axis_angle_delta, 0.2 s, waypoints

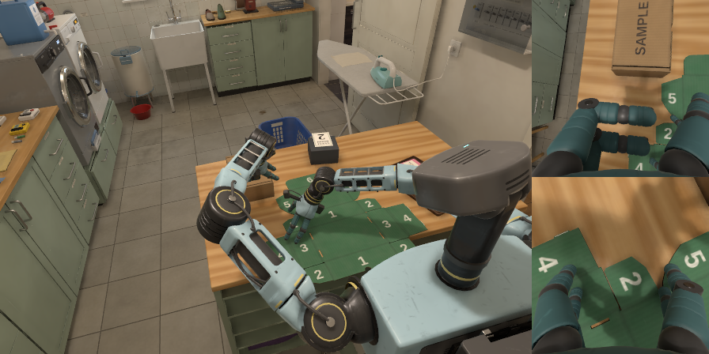R 555 148 914, 17 42 -89, 93 -37 0, 112, tips 19 -66 131, 19 66 131, -19 64 132, -19 -65 132. L 656 270 1071, 46 17 -87, 8 -98 -15, 54, tips 19 92 115, 19 21 85, -19 21 85, -19 93 115. Base. Camera -218 365 1756, 78 -14 -62, -23 -97 -8

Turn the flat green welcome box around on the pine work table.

right position: -0.9 -2.1 2.2; rotation: -0.24 0.36 -0.90 5.0; thumb: 0.0 0.0 0.0; index: 0.0 -0.1 0.0; middle: 0.0 -1.2 0.3; ring: 0.0 0.4 0.2
left position: 0.1 0.1 -1.3; rotation: 0.35 0.91 -0.21 0.3; gripper: 5.5; thumb: 0.0 -0.1 -0.1; index: 0.0 0.0 0.0; middle: 0.0 0.0 0.0; ring: 0.0 0.0 0.0
base: 0.0 0.0 0.0
